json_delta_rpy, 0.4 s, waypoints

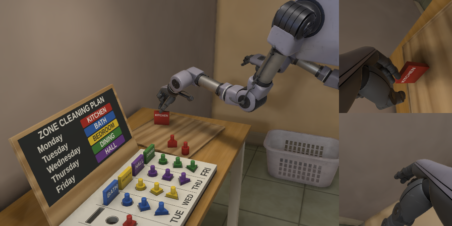R 482 -303 211, 52 -44 -73, 82 1 57, 96, tips 15 -12 123, 26 105 124, 5 106 125, -16 106 122, -40 102 103. L 642 207 100, 41 35 -84, -64 77 0, 25, tips 15 -27 124, 22 -67 125, 5 -67 125, -11 -40 66, -27 -37 59. Base. Camera -487 1361 745, 63 -68 -38, -73 -68 0

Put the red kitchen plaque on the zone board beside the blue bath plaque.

{"right": {"position": {"x": -0.2, "y": 0.1, "z": -0.1}, "rotation": {"roll": 0.1, "pitch": 0.0, "yaw": 0.0}, "thumb": {"thumb_x": 0.0, "thumb_y": 0.1, "thumb_z": 0.0}}, "left": {"position": {"x": 19.9, "y": -27.5, "z": -4.3}, "rotation": {"roll": 1.5, "pitch": -1.7, "yaw": -4.8}, "thumb": {"thumb_x": 0.1, "thumb_y": -0.1, "thumb_z": 0.0}, "index": {"index_x": 0.3, "index_y": 0.0, "index_z": 0.0}, "middle": {"middle_x": 0.0, "middle_y": 0.1, "middle_z": 0.0}, "ring": {"ring_x": -0.1, "ring_y": 0.0, "ring_z": 0.1}, "little": {"little_x": -0.4, "little_y": -0.4, "little_z": -0.4}}}
